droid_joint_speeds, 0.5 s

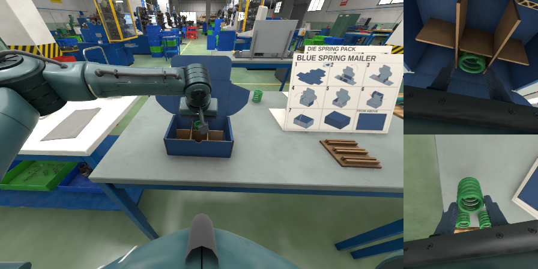R joints 135 85 -116 70 -105 99 -127, 379 -686 120, 10 -25 -96, 95 31 1, 49. L joints 105 17 -98 97 74 -78 79, 528 6 75, 50 -3 -86, 6 100 0, 57. Torso joints 245. Base. Head 0 40. Camera 114 0 362, 76 0 -65, 0 -100 0

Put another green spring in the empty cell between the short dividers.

[-0.05, -0.02, 0.23, 0.88, 0.26, 0.23, 0.40, 0.65, 0.14, 0.15, 0.13, 0.05, 0.16, -0.14, -0.16, 0.48, 0.000, 0.000, 0.000, 0.000, 0.00, 0.00]
